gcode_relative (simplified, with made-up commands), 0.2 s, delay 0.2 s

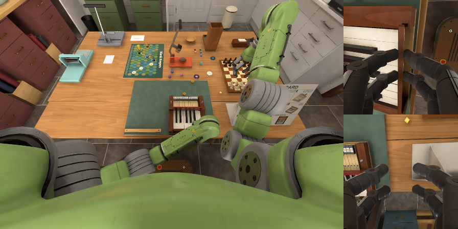R 581 -377 1103, 0 0 -100, 0 -100 0, 34, tips 18 -25 147, 18 25 147, -18 25 147, -18 -25 147. L 332 -152 887, 29 -1 -96, -96 1 -29, 2, tips 18 9 146, 18 -9 146, -18 -9 146, -18 9 146. Base. Head 0 63. Camera 96 -2 1560, 45 0 -89, 0 -100 0

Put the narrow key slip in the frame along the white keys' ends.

T1 G91 G1 X0.0 Y0.0 Z0.0 A0.0 B0.0 C0.0 S34.0
T2 G91 G1 X-0.4 Y-0.1 Z-2.3 A0.0 B0.0 C0.0 S0.0
